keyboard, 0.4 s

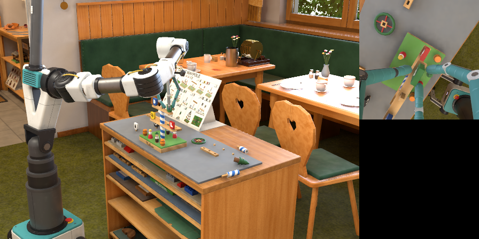R -54 648 2093, 4 100 3, -83 5 -56, 29, tips 0 -21 199, 18 10 199, -18 10 199. Base. Camera 1628, 0 32 95, 100 0 0

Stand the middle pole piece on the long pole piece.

> a1 r65 s1
